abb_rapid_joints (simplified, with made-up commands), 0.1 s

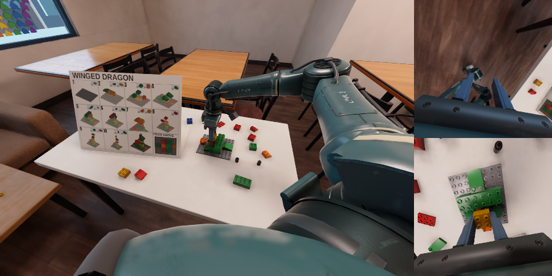R joints 97 51 -113 89 -85 73 -7, 500 -301 70, 0 0 -100, -69 72 0, 30. L joints 5 132 -2 129 -54 68 -96, 307 338 246, 0 0 -100, 82 -58 0, 40. Torso joints 313. Base. Head -30 44. Camera 101 -41 505, 63 -36 -69, -50 -87 0
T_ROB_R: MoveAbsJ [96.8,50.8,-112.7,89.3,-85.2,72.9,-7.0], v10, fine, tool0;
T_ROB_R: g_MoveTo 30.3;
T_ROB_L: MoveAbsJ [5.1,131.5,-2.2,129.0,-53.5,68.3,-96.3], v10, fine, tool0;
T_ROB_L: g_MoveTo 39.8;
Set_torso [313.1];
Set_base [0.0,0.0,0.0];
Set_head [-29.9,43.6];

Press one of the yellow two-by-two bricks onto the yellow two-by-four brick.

T_ROB_R: MoveAbsJ [95.5,50.6,-113.0,88.9,-85.9,71.5,-6.9], v80, fine, tool0;
T_ROB_R: g_MoveTo 0.4;
Set_base [0.2,0.0,0.0];
Set_head [-29.8,43.6];
